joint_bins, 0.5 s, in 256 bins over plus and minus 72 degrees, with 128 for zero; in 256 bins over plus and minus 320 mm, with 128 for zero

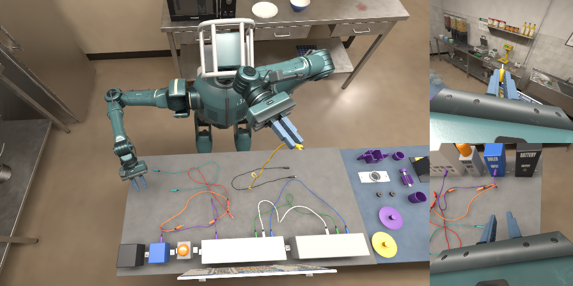R joints 118 105 -115 124 -97 56 3, 412 -413 171, 61 19 -77, 29 -96 0, 22. L joints 158 15 -106 84 -115 93 78, 480 120 699, 90 44 -4, 44 -90 2, 11. Torso joints 369. Base. Camera 702 -68 1159, -45 1 -89, 6 100 -2

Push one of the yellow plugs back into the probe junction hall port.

128 128 128 128 128 128 128 52 130 116 131 93 127 121 104 0 128 128 128 128
